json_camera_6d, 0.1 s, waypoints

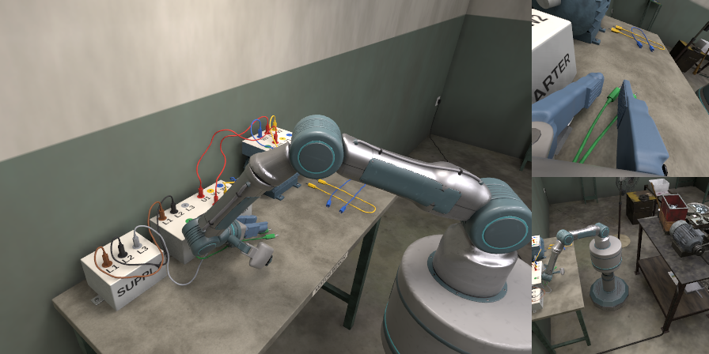R -12 150 1097, 61 1 79, 74 36 -57, 27. Base. Camera 731, 4 -86 -52
{"arm": {"position": [-0.012, 0.150, 1.097], "rotation": [0.288, -0.934, -0.211, 0.739, 0.357, -0.571], "gripper": 0.027}, "base": [0.000, 0.000, 0.000]}

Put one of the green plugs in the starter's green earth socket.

{"arm": {"position": [-0.012, 0.163, 1.106], "rotation": [0.303, -0.929, -0.213, 0.730, 0.370, -0.574], "gripper": 0.030}, "base": [0.000, 0.000, 0.000]}
